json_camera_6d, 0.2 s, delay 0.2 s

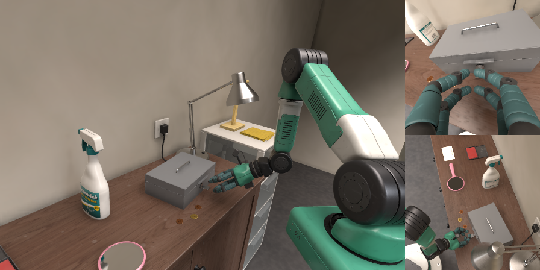R 44 182 889, -86 39 31, 31 -8 95, 6, tips 18 -12 145, 18 10 144, -18 10 144, -18 -10 144. Camera 534, 10 -93 -34
{"arm": {"position": [0.044, 0.182, 0.889], "rotation": [-0.398, -0.916, 0.048, 0.307, -0.083, 0.948], "gripper": 0.006, "thumb": [0.018, -0.012, 0.145], "index": [0.018, 0.010, 0.144], "middle": [-0.018, 0.010, 0.144], "ring": [-0.018, -0.010, 0.144]}}

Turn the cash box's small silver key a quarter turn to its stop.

{"arm": {"position": [0.045, 0.200, 0.889], "rotation": [-0.217, -0.733, 0.645, 0.442, 0.515, 0.734], "gripper": 0.016, "thumb": [0.018, -0.016, 0.147], "index": [0.018, 0.016, 0.147], "middle": [-0.018, 0.016, 0.147], "ring": [-0.018, -0.016, 0.147]}}
